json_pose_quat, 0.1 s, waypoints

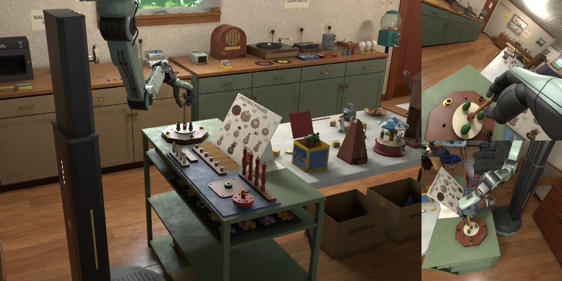R 583 442 992, 10 3 -100, 100 -1 10, 23, tips 19 36 149, 30 78 149, 8 78 150, -13 49 75. Base. Camera -529 -1707 1772, 47 79 -38, 86 -51 1
{"arm": {"position": [0.583, 0.442, 0.992], "rotation": [0.024, 0.708, 0.705, 0.044], "gripper": 0.023, "thumb": [0.019, 0.036, 0.149], "index": [0.030, 0.078, 0.149], "middle": [0.008, 0.078, 0.150], "ring": [-0.013, 0.049, 0.075]}, "base": [0.000, 0.000, 0.000]}

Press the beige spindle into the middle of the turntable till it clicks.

{"arm": {"rotation": [0.021, 0.707, 0.705, 0.052], "gripper": 0.022, "thumb": [0.019, 0.035, 0.149], "index": [0.031, 0.077, 0.150], "middle": [0.008, 0.076, 0.150], "ring": [-0.014, 0.048, 0.079]}}
